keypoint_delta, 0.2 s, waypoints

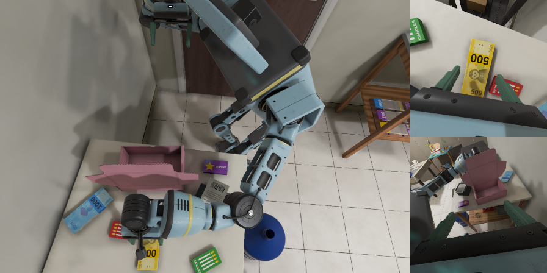R -105 581 644, -4 50 -87, -100 5 7, 110. L -172 854 37, -1 95 -31, -100 -1 2, 81. Base. Camera 921, 2 90 44, 100 -2 0

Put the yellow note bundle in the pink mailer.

R500500500 L500542494500500501500500499 B500500500
